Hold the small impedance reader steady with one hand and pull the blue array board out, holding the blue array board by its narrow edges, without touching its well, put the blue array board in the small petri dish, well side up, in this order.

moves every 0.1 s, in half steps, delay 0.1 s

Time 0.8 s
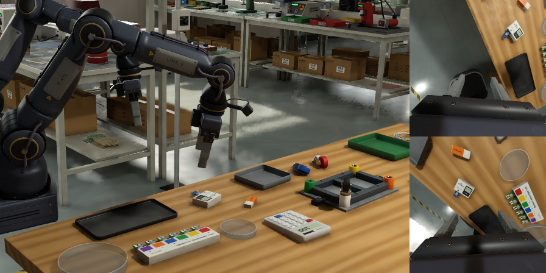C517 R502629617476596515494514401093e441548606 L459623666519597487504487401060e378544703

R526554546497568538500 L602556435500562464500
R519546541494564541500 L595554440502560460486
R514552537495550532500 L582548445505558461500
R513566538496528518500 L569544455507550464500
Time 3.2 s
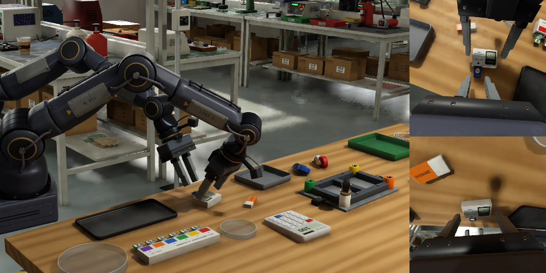C517 R505658632458587527445500417081e460570615 L495658643542587473445500416032e407578693

R489516506 L511524491
R491510505 L505512496
R492506503
hold
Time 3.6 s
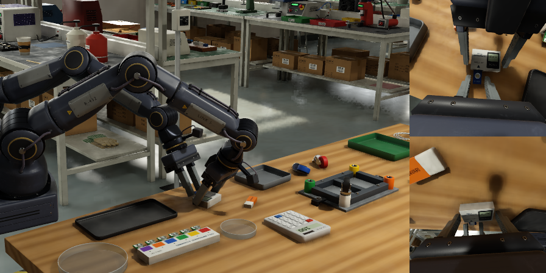C517 R503662633458587527445500417081e460571615 L497663641542587473445500417032e408581691

hold
R497498500500500500479
hold
L497498500
R498498501
hold
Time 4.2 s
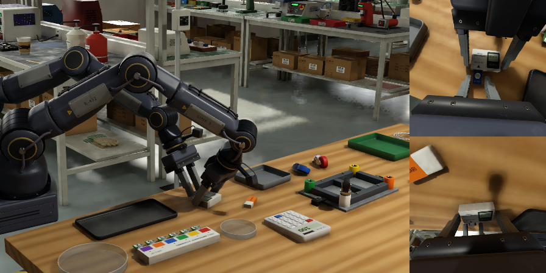C517 R503662633458587527445500417081e460571615 L497662641542587473445500416032e408581691

hold
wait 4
L498498501500500500481
hold
hold
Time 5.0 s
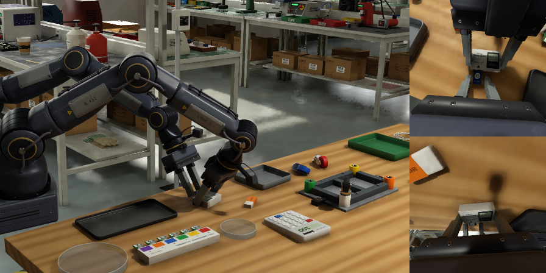C517 R503662633458587527445500417069e460571615 L497663642542587473445500416032e408581691

hold
hold
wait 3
L493498501500500500490
L488498504
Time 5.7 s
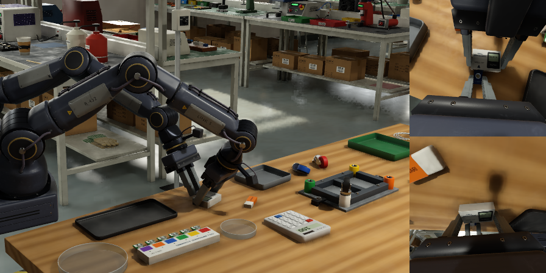C517 R503662633458587527445500416069e460571615 L497663642542587473445500416019e408581691

L483498508
L479498512
L473498514
L468500518
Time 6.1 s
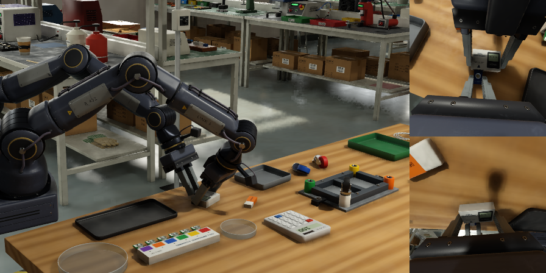C517 R502662634457586528446500416069e460571615 L496662643543586472446500416019e407578693

L470500516
R499498498500500500512 L482496512
L488484507
L491474505
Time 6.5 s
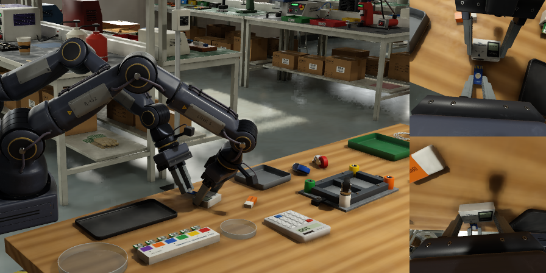C517 R503662633458586528445500416069e460571615 L491662646542587473445500416019e405574696

L494476502
hold
hold
R499494498
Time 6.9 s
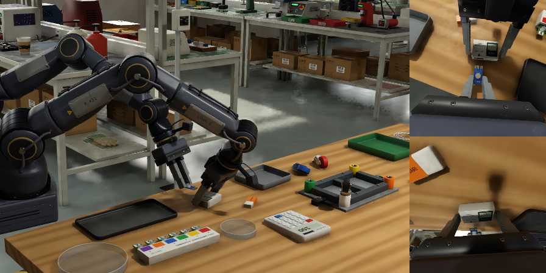C517 R503662633458586527445500416081e460571615 L490659646542587473445500416019e404572696

R506478495
R509460495500500500466
R494454518
R472460542500500500460
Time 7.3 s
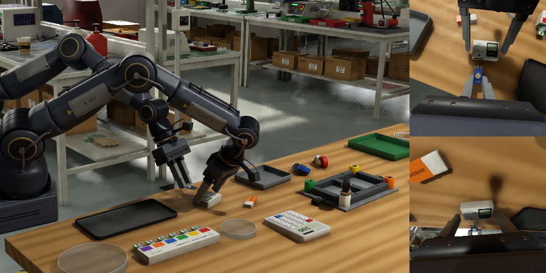C517 R504657632458586528445500416081e459569615 L490659646542587473445500416019e404572696

R464472549500500500460
R470484536499500498468
R482492519
hold
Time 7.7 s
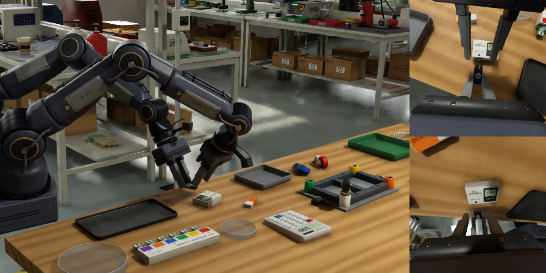C517 R499653641458587527445500416031e455563617 L490659646542587473445500416019e404573696

hold
hold
R491510505
R485522507503500500500
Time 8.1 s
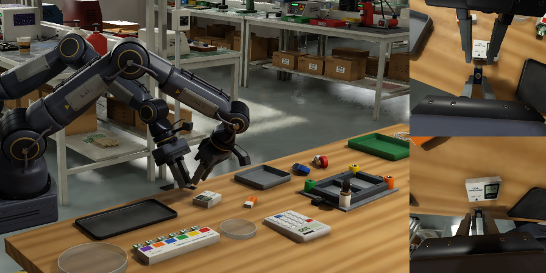C517 R498653641458587527445500416031e455563618 L490659646542587473445500416019e404573696

R483524508
R488518504
R491512505
R492508503
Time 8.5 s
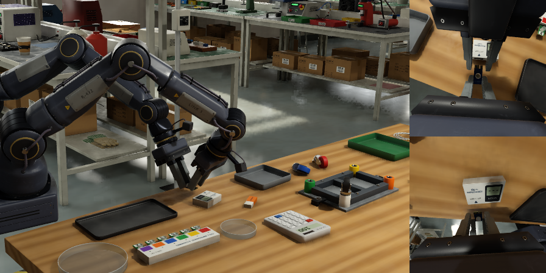C517 R496658643458586528445501416031e455563618 L490659646542587473445500416019e404573696

hold
hold
R497498500500500500481
hold
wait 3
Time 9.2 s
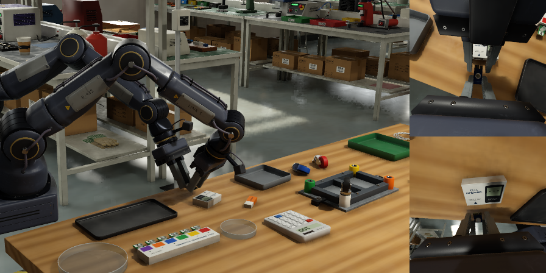C517 R495658643458586528445501416028e455563618 L490659646542587473445500416019e404573696

hold
hold
hold
L497498502499500498517
R497498500500500500490
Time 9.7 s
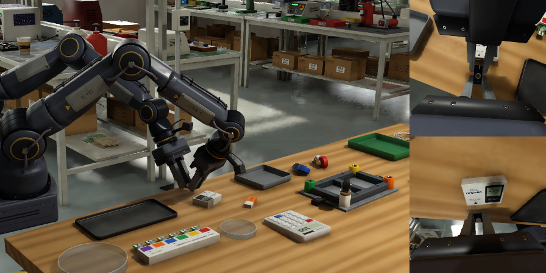C517 R495658643458586528445501416019e455563618 L490659646542587472445500416019e404572696

L498498501500500500500
hold
hold
hold
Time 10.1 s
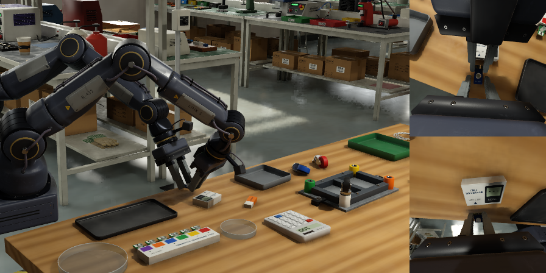C517 R495658643458586528445501416019e455564618 L490659646542587472445500417036e404573696

hold
hold
R503486498 L492488503
R513466487 L485468507
R524458466499508498500 L480446511
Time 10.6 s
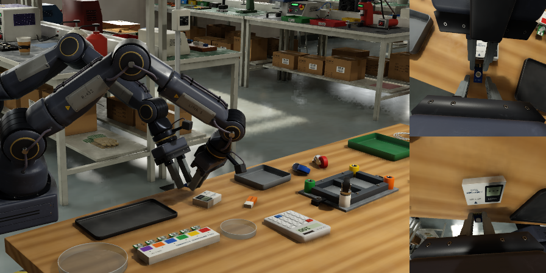C517 R497656642458586528445501416019e455563617 L489657647542587472445500416036e403570697

R534464437499520498500 L476430514
R543478415500532500500 L476430514
R547488402500538500500 L482444512
R549496395500538500500 L488464507
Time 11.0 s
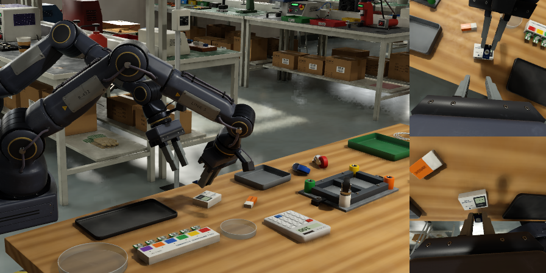C517 R505650625464586536430500429019e456564609 L485643649542586472445500416036e397562701

R547500399499536498500 L492484503
R547504402496536498500
R545508406492536496500
R542512408492534496500
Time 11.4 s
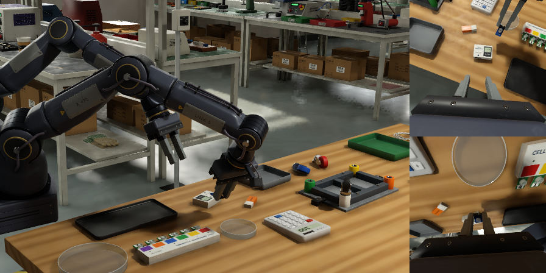C517 R516651605475588541414499449019e459571599 L485642650542587472445500416036e396560701

R542514408491532495500
R538512416492530496500
R529508436495524497500
R517506461498514497500
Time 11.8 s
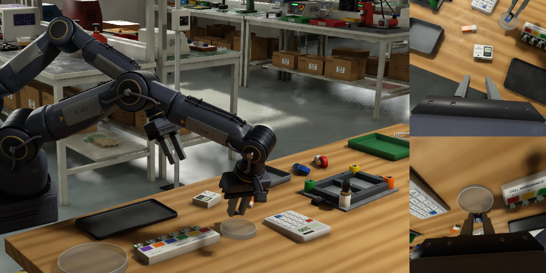C517 R524654588486590541405499469019e462579592 L485642650542587472445500416036e396561701

R506500482
R499498498499502498500
hold
hold
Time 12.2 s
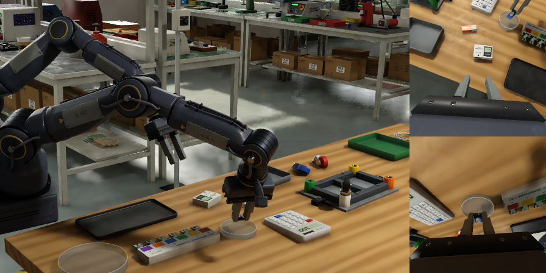C517 R525655586488591540404500471019e462580591 L485642650542587472445500416036e396561701

hold
R498516501
R498532501
R497534500
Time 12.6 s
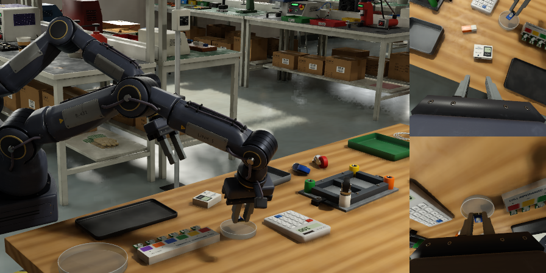C517 R525658586488591540404500471019e462582591 L485642650542587472445500416036e396561701

R497524500
R497518500
R497514500497500500511
R497508500
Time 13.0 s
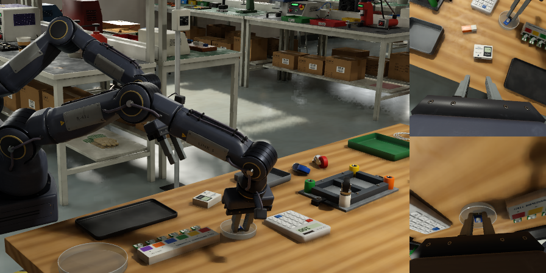C517 R525663585488591540404500471019e463584591 L485642650542587472445500416036e396561701

R498500501500500500500
hold
hold
hold
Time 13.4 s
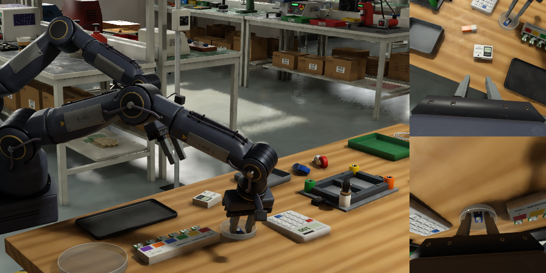C517 R525663585488591540404500471030e463585590 L485642650542587472445500416036e396561701

R496498501
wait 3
R497472500
R500446497
R503420490
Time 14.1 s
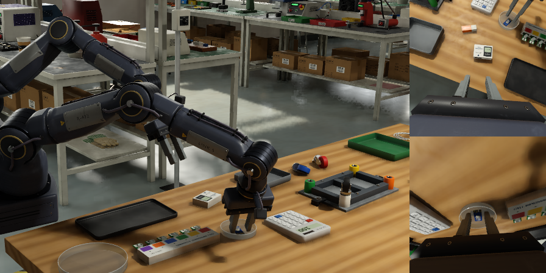C517 R525658585488591540404500471030e463582590 L485642650542587472445500416036e396561701

R502414483
R501420482
R500442487
R498468494
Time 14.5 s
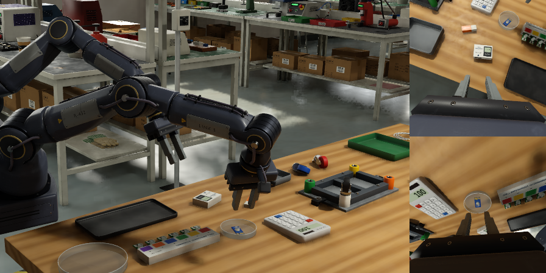C517 R526643582488591540404500471030e461580588 L485642650542587472445500416036e396561701

hold
hold
R497498500
hold
hold
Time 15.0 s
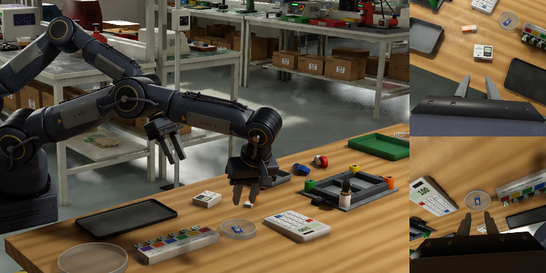C517 R526642581488591540404500471030e461581588 L485642650542587472445500416036e396561701

R497498502
hold
hold
hold
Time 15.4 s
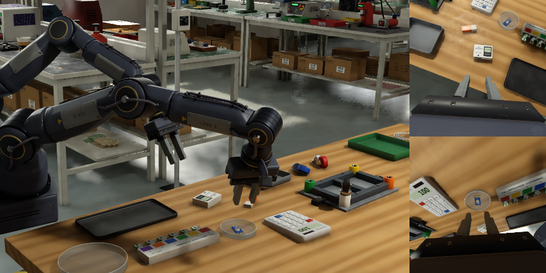C517 R526642581488591540404500471030e461581588 L485642650542587472445500416036e396561701

hold
hold
hold
